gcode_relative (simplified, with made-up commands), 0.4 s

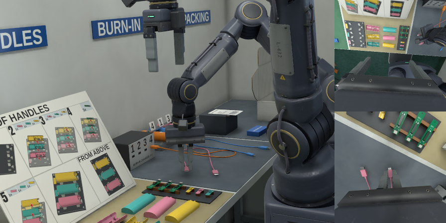R 441 15 29, 0 0 -100, 86 52 0, 11. L 354 241 360, 0 0 -100, 0 -100 0, 110. Base. Camera -200 1194 488, 50 -84 -21, -87 -49 -6

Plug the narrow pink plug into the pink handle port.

T1 G91 G1 X18.1 Y-39.6 Z41.4 A0.1 B0.4 C-19.1 S0.0
